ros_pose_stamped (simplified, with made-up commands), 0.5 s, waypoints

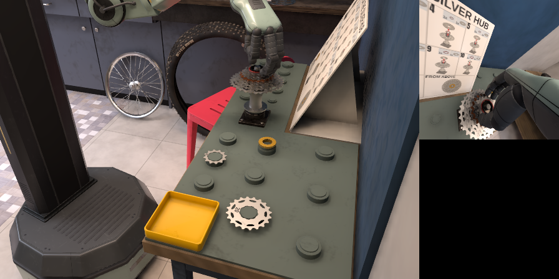R 684 127 154, -3 -1 -100, 84 -54 -2, 47, tips 19 23 149, 31 89 150, 8 89 150, -14 48 80. Camera 1033 -659 530, -44 69 -57, 85 52 -3
pose: {position: {x: 0.6840, y: 0.1273, z: 0.1544}, orientation: {x: -0.878, y: -0.478, z: 0.018, w: 0.002}}
gripper: {position: 0.0470}
thumb: {thumb_x: 0.0191, thumb_y: 0.0228, thumb_z: 0.1485}
index: {index_x: 0.0305, index_y: 0.0890, index_z: 0.1500}
middle: {middle_x: 0.0083, middle_y: 0.0888, middle_z: 0.1497}
ring: {ring_x: -0.0136, ring_y: 0.0484, ring_z: 0.0798}

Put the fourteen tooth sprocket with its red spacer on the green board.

pose: {position: {x: 0.6847, y: 0.1276, z: 0.1525}, orientation: {x: -0.878, y: -0.478, z: 0.016, w: 0.002}}
gripper: {position: 0.0358}
thumb: {thumb_x: 0.0191, thumb_y: 0.0303, thumb_z: 0.1485}
index: {index_x: 0.0305, index_y: 0.0819, index_z: 0.1500}
middle: {middle_x: 0.0083, middle_y: 0.0824, middle_z: 0.1497}
ring: {ring_x: -0.0136, ring_y: 0.0484, ring_z: 0.0805}
